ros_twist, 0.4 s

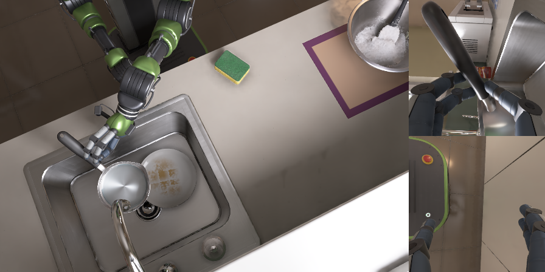R 297 -131 566, 28 36 -89, 95 5 32, 126, tips 0 -75 146, 12 74 147, -12 74 147. L 597 -402 1006, 43 -90 0, 5 2 -100, 18, tips 0 20 144, 12 -23 146, -12 -8 141. Camera 899 -234 1933, -21 12 -97, 51 86 0

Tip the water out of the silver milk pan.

right_twist: {linear: {x: 0.000, y: 0.000, z: 0.000}, angular: {x: 0.00, y: 0.00, z: 0.00}}
right_gripper: {position: 0.126}
right_thumb: {thumb_x: 0.000, thumb_y: 0.000, thumb_z: 0.000}
right_index: {index_x: 0.000, index_y: 0.000, index_z: 0.000}
right_middle: {middle_x: 0.000, middle_y: 0.000, middle_z: 0.000}
left_twist: {linear: {x: -0.020, y: -0.010, z: -0.009}, angular: {x: -0.01, y: 0.08, z: 0.00}}
left_gripper: {position: 0.003}
left_thumb: {thumb_x: 0.000, thumb_y: 0.000, thumb_z: 0.000}
left_index: {index_x: 0.000, index_y: 0.000, index_z: 0.000}
left_middle: {middle_x: 0.000, middle_y: 0.000, middle_z: 0.000}
